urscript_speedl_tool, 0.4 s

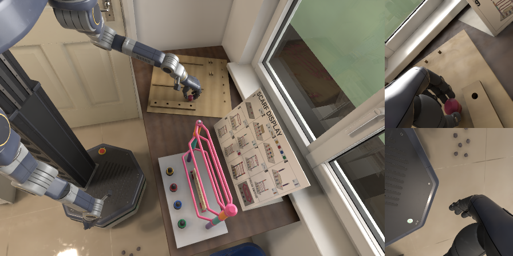R -397 1191 196, -76 58 29, 41 78 -48, 96, tips 15 -12 123, 21 106 124, 4 106 125, -13 107 122, -28 104 102. L 97 876 719, 0 100 0, -100 0 -10, 23, tips 16 -27 124, 21 -65 126, 3 -64 126, -13 -59 122, -27 -61 110. Base. Camera 1656, 10 85 52, 99 -12 0

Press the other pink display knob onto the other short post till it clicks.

speedl(in_tool([0.000, 0.000, 0.000, 0.00, 0.00, 0.00]), a=5) # right
rq_move(0) # right
set_thumb([0.000, 0.000, 0.000]) # right
set_index([0.000, 0.000, 0.000]) # right
set_middle([0.000, 0.000, 0.000]) # right
set_ring([0.000, 0.000, 0.000]) # right
set_little([0.000, 0.000, 0.000]) # right
speedl(in_tool([0.000, 0.000, -0.019, 0.00, 0.00, 0.00]), a=5) # left
rq_move(233) # left
set_thumb([0.000, -0.007, -0.002]) # left
set_index([0.000, 0.003, -0.002]) # left
set_middle([0.002, 0.003, -0.002]) # left
set_ring([0.000, 0.000, 0.000]) # left
set_little([0.000, 0.002, 0.000]) # left
set_base([0.000, 0.000, 0.000])
